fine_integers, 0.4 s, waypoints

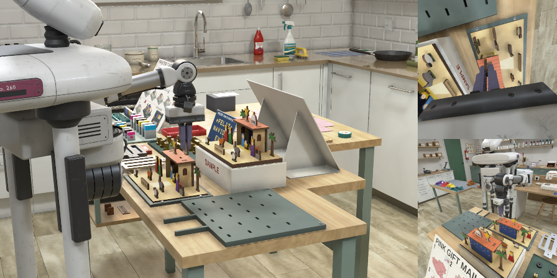R 663 257 999, 0 -1 -100, -97 25 0, 5. Base. Camera -355 -1253 1483, 57 78 -25, 81 -59 -1
66340,25721,99906,19213,-24796,44,528,0,0,0

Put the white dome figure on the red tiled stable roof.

66951,29424,98424,19251,-24830,-19,0,9,-13,2
